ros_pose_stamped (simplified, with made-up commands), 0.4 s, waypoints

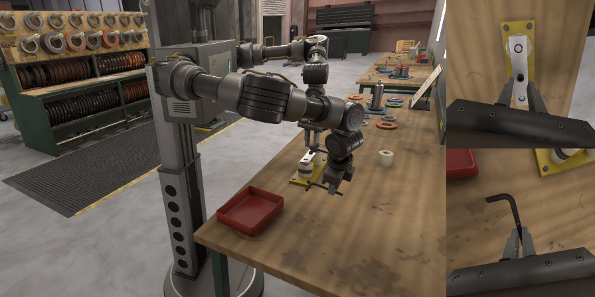R 574 -183 98, -7 33 -94, 27 92 30, 8. L 473 90 129, 0 0 -100, -89 45 0, 27. Base. Camera 577 -1005 592, -38 83 -40, 92 39 -7
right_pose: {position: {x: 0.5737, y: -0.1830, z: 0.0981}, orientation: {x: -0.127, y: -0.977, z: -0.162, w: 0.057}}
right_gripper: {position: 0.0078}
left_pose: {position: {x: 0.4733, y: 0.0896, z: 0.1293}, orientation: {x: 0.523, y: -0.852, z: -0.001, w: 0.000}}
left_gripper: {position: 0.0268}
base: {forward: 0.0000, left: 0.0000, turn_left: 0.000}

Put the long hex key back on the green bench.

right_pose: {position: {x: 0.5807, y: -0.2481, z: 0.0600}, orientation: {x: -0.178, y: -0.984, z: -0.025, w: 0.013}}
right_gripper: {position: 0.0003}
left_pose: {position: {x: 0.4732, y: 0.0891, z: 0.1303}, orientation: {x: 0.521, y: -0.853, z: 0.001, w: -0.002}}
base: {forward: 0.0000, left: 0.0000, turn_left: 0.001}
